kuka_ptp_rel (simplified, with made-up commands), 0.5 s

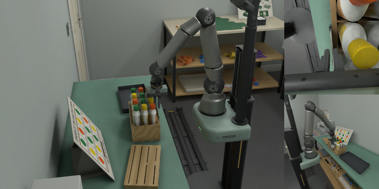R joints 20 4 22 136 -2 40 -85, 361 11 133, -1 0 -100, 100 -1 -1, 8. Torso joints 503. Base. Camera 582 1543 1032, -8 -88 -47, -99 11 -4

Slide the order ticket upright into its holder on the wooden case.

PTP_REL {A1 0.69, A2 -8.52, A3 -1.09, A4 -4.68, A5 4.43, A6 12.59, A7 -4.84}
GRIP(8.9)
